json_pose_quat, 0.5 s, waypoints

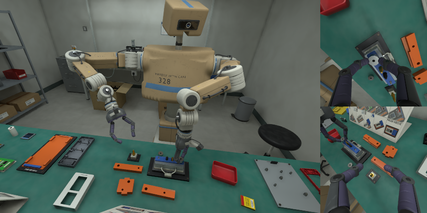R 410 -206 159, 46 54 -70, 62 -76 -18, 50, tips 0 -33 146, 0 33 146. L 432 57 90, 0 0 -100, 86 -50 0, 20, tips 0 19 145, 0 -18 145. Base. Camera 903 9 641, -85 -10 -51, -14 99 3
{"right": {"position": [0.410, -0.206, 0.159], "rotation": [0.206, -0.881, -0.276, -0.325], "gripper": 0.050, "thumb": [0.000, -0.033, 0.146], "index": [0.000, 0.033, 0.146]}, "left": {"position": [0.432, 0.057, 0.090], "rotation": [0.002, 0.867, 0.498, 0.000], "gripper": 0.020, "thumb": [0.000, 0.019, 0.145], "index": [0.000, -0.018, 0.145]}, "base": [0.000, 0.000, 0.000]}

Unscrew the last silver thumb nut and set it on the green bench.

{"right": {"position": [0.409, -0.206, 0.159]}, "left": {"position": [0.431, 0.058, 0.091], "rotation": [-0.002, 0.433, 0.901, -0.001], "gripper": 0.005, "thumb": [0.000, -0.008, 0.132], "index": [0.000, 0.020, 0.123]}}
